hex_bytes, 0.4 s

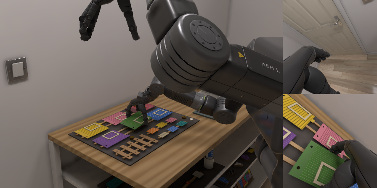R -17 601 1272, -2 100 2, -76 -3 65, 91, tips 15 -7 124, 23 99 125, 6 98 125, -10 42 58, -22 41 53. L -72 115 715, 0 100 0, 100 0 -9, 96, tips 15 12 123, 21 -106 124, 4 -106 125, -13 -107 122, -28 -104 102. Base. Camera 646, 0 35 94, 100 0 0

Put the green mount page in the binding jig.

5496D66E77FD82C8013577ED7F67F77FD7EE8018008008008008008008008008008027FB802800800800000800800800800800800800800800800800800800800800800800800
